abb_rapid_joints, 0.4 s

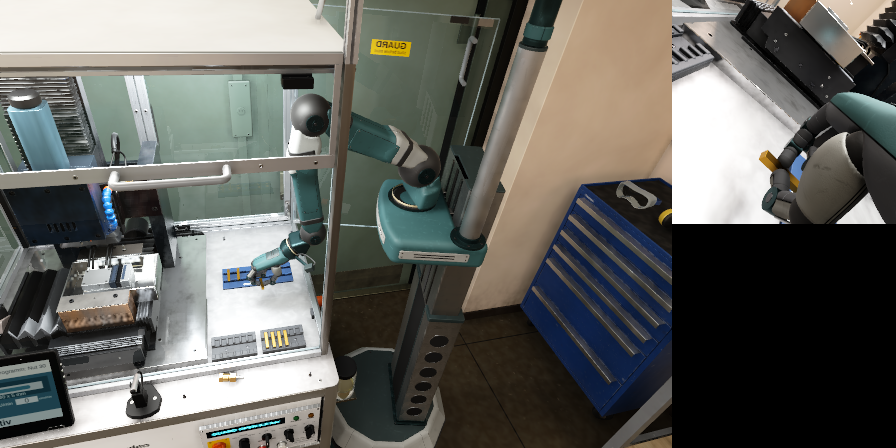R joints -13 56 132 -59 1, 488 119 1008, 22 7 -97, 95 21 23, 0, tips 17 35 106, 19 54 108, 6 44 64. Torso joints 901. Base. Camera 323 1013 1958, -4 -79 -62, -100 0 7
MoveAbsJ [-13.4,56.5,132.4,-59.2,1.4], vmax, fine, tool0;
g_MoveTo 0.0;
Set_thumb [17.2,34.8,106.3];
Set_index [18.8,53.7,107.8];
Set_middle [6.4,43.9,64.1];
Set_torso [900.6];
Set_base [0.0,0.0,0.0];

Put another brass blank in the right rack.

MoveAbsJ [-28.4,57.5,136.7,-65.3,20.7], vmax, fine, tool0;
g_MoveTo 0.5;
Set_thumb [18.7,40.7,103.2];
Set_index [19.9,47.4,104.0];
Set_middle [6.4,44.8,62.6];
